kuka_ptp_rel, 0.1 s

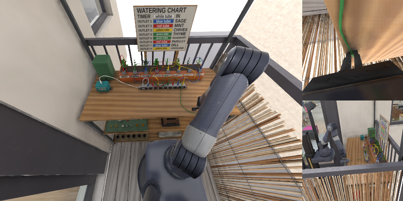R joints 33 46 111 -104 28 -36, 380 -325 16, 13 -62 -77, 98 21 0, 12. Torso joints 530. Base. Camera 13 150 697, 58 -3 -81, -4 -100 0

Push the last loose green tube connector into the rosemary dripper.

PTP_REL {A1 0.31, A2 -1.40, A3 -0.19, A4 4.07, A5 -1.14, A6 -4.57}
GRIP(0.0)
